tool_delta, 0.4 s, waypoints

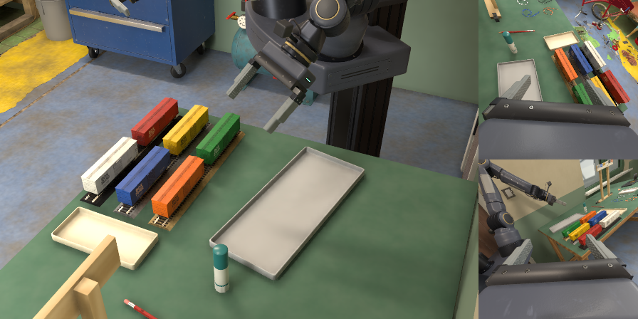R -242 548 1361, 57 9 -82, -80 29 -52, 110. L 17 573 887, -65 67 -36, -57 -12 81, 110. Camera 767, -1 62 79, 100 1 0

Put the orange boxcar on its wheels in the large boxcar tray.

R500500500 L529545492525500483500
